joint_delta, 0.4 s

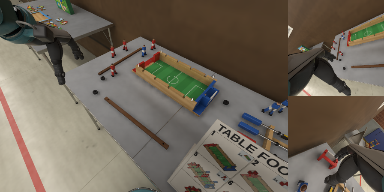R joints 93 70 -104 52 63 -81 105, 414 -731 120, 0 0 -100, -44 -90 0, 70, tips 15 4 124, 21 89 126, 4 89 125. L joints 86 59 -49 131 70 -102 61, 447 245 319, -2 0 -100, -100 0 2, 96, tips 15 12 123, 21 -106 124, 4 -106 125. Torso joints 270. Base. Camera 159 6 559, 63 5 -77, 8 -100 0

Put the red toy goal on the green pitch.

R500499500500499499501500t500500500i500500500m500500500 L499500500497499501498500 B455438522
